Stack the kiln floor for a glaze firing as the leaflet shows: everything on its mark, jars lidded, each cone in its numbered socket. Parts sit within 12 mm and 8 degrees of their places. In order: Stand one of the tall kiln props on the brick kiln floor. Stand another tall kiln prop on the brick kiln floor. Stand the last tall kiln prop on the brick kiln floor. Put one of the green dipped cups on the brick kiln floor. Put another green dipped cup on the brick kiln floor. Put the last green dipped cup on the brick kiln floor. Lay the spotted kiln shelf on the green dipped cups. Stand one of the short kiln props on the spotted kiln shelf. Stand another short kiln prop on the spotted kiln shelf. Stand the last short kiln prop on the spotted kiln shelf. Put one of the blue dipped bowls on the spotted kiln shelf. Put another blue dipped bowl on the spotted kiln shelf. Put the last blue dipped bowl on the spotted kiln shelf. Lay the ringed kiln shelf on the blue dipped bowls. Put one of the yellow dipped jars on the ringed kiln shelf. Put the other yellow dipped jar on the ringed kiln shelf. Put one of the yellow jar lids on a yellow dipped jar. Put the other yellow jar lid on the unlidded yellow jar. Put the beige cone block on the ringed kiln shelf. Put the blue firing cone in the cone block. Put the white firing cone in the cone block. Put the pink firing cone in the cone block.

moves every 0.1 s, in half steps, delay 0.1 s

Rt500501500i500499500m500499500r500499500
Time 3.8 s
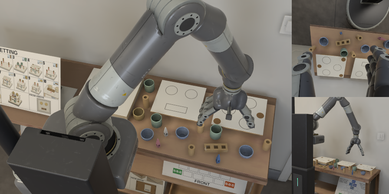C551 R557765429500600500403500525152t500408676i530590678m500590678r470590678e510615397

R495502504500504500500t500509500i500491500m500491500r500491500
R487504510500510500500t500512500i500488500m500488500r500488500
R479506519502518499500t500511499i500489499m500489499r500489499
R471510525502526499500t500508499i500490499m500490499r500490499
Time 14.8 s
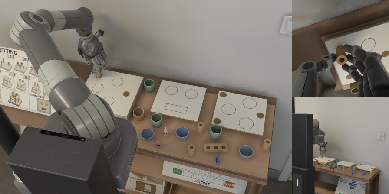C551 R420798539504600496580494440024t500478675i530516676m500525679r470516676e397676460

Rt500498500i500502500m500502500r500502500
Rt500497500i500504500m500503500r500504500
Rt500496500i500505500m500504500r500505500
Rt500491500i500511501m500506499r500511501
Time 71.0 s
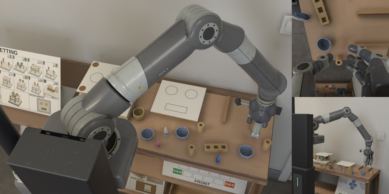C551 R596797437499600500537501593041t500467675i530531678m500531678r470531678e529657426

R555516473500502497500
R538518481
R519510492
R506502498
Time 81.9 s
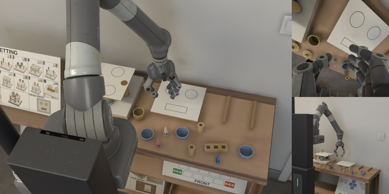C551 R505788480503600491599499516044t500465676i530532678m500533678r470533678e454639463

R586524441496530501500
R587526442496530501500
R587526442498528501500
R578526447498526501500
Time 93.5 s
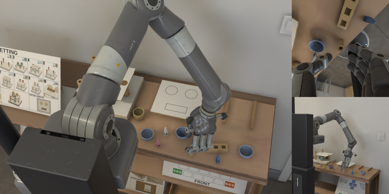C551 R528801430473596493527500404044t500465676i530533678m500533678r470533678e489659463

R501520502
R501542502
R500550500
R500548500
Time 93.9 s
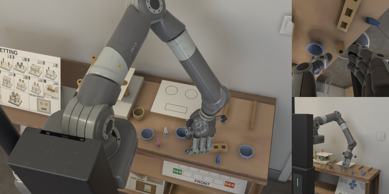C551 R528808430473596493527500404044t500465676i530533678m500533678r470533678e491665464

R500538500
R500526500
R500512500
hold
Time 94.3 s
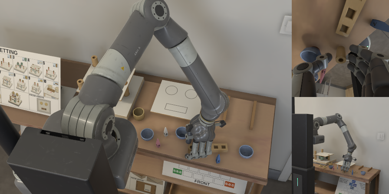C551 R528814430473596493527500404044t500465676i530533678m500533678r470533678e493670465

R500500500
R500500500t500504500i500496500m500496500r500496500
Rt500512500i500488500m500488500r500488500
Rr500488500
Rt500501500i500499500m500499500r500499500
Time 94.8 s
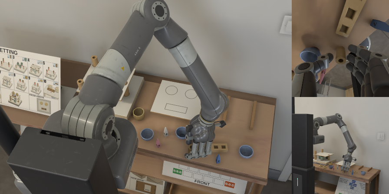C551 R528814430473596493527500404028t500473676i530524678m500524678r470524678e493670465

Rt500503499i500500499m500500499r500499499
Rt500507498i500499499m500497499r500498499
R500498500t500513496i500493498m500492498r500492498
R500482500
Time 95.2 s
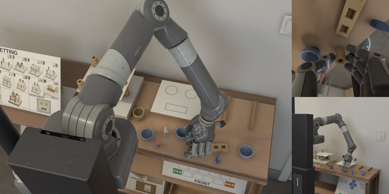C551 R528814430473596493527500404026t500476675i530522677m500525678r470521677e493670465

R497464502m500492498
R489448511t500507498i500497500m500490498
R477438523m500489497
R462438542m500488497r500499500
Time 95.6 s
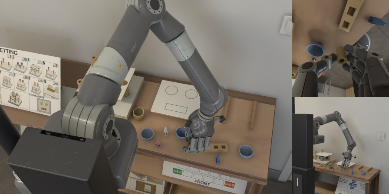C551 R525803433474596493527500404024t500479674i530518676m500526679r470517676e487660465

R447444559i500499500
R437454569
R435464573
R434472574e413478509
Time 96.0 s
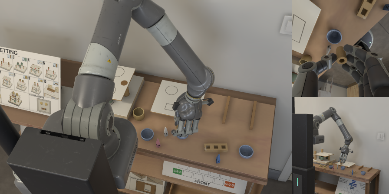C551 R512793447474596493527500404024t500478675i530517676m500526679r470516676e469650466

R432476576e414480506
R431476577
R431476577
R432478576
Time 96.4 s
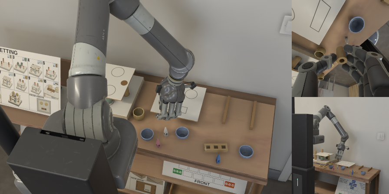C551 R497787464474596493527500404024t500478675i530517676m500526679r470516676e451646466

R431478577t500507498i500499500m500487496r500499500
R432476576
R432476576
R432476576
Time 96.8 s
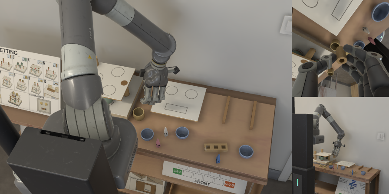C551 R481782481474596493527500404024t500478675i530516676m500526679r470516676e437643464

R431478577
R431478577
R435480573
R442484565
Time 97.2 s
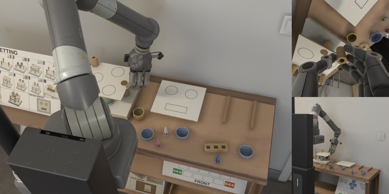C551 R466777497474596493527500404024t500478675i530516676m500526679r470516676e426642461

R451492554e469514499
R464500538
R475504527
R490504513
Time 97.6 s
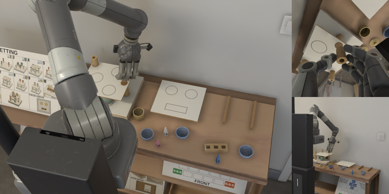C551 R457777507473596492527500404024t500478675i530516676m500526679r470516676e421645461

R498502504
hold
hold
R500502500496500498500
R498506501490500497500
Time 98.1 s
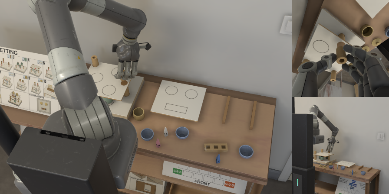C551 R457777507473596492527500404024t500478675i530516676m500526679r470516676e421646462

R498512504489500499500
R498518504490500497500
R498522501494500499500
R500520500m500486496
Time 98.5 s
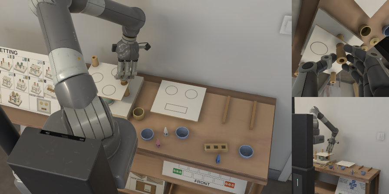C551 R456780508475596485527492404024t500478675i530516676m500526679r470516676e420652464

R501516502
R500512500t500505499m500489497
Rt500502500m500497499
R502502499t500499500i500501500m500501500r500501500
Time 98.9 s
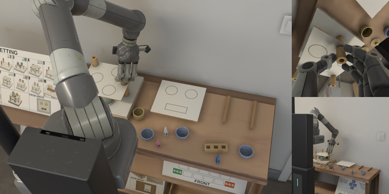C551 R456784508475596485527492404024t500478675i530516676m500525679r470516676e421654465

Rt500498499i500502500m500503500r500502500
Rt500497499i500504500m500503500r500504500
Rt500496500i500505500m500504500r500505500
Rt500492501i500511501m500505500r500512501
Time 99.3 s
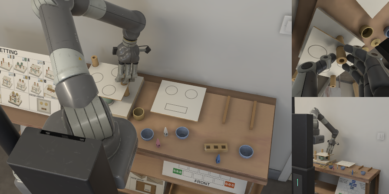C551 R457784508475596485527492404030t500475675i530518676m500529679r470518676e421654465

Ri500511501m500502499
Ri500509501r500509501
Rt500496500i500505501r500505501
R500496500t500495500i500505501m500503500r500505501
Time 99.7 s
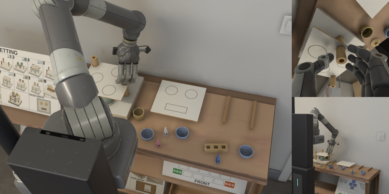C551 R457784508475596485527492404039t500469676i530529677m500531678r470529677e421654465

R500480500t500487500i500512501m500511500r500513501
R502462499t500484500i500516500m500515500r500516500
R508442494499498498500i500513500r500513500
R517434486499494498500
